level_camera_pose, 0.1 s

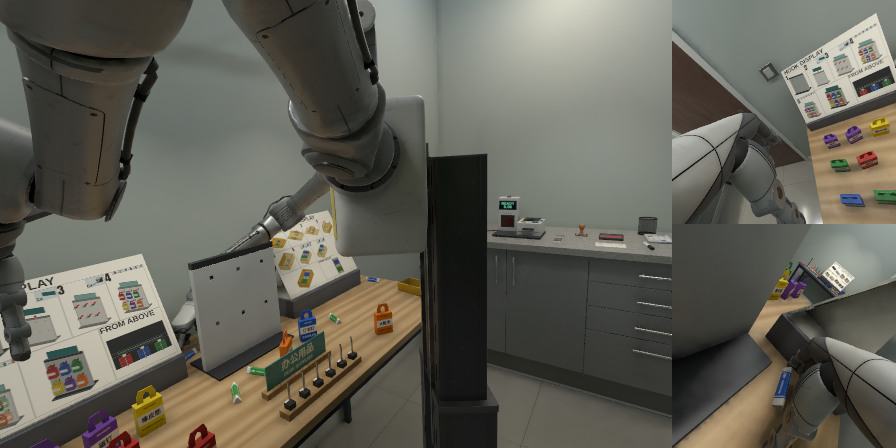R -481 538 997, -2 100 1, -37 0 -93, 73, tips 9 -10 133, 16 112 134, 6 47 80, -10 44 71. L -416 179 386, 0 100 0, 95 0 -31, 68, tips 9 6 134, 16 -109 135, 7 -47 80, -11 -43 71. Base. Camera 553, -1 17 99, 100 7 0
R380635499498600501463500407073t500500500i500500500m500500500r500500500 L396545346500600500595500469068t500500500i500500500m500500500r500500500 B500500500

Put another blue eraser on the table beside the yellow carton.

R380635499498600501463500407070t500503501i500496501 Li500500499m500500499r500500499
